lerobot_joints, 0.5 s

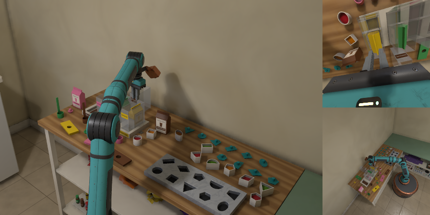R joints -50 15 72 1 92 29, 541 570 201, 0 2 -100, -35 94 2, 16. Base. Camera -208 -942 1103, 45 74 -50, 86 -51 2
{"j1.pos": -49.7, "j2.pos": 14.5, "j3.pos": 72.5, "j4.pos": 0.7, "j5.pos": 92.0, "j6.pos": 29.1, "grip.pos": 14, "forward.pos": 0.0, "left.pos": 0.0, "turn_left.pos": 0.0}

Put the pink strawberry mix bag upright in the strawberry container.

{"j1.pos": -49.8, "j2.pos": 14.6, "j3.pos": 72.4, "j4.pos": 0.6, "j5.pos": 92.1, "j6.pos": 29.2, "grip.pos": 14, "forward.pos": -5.6, "left.pos": 14.7, "turn_left.pos": 0.0}
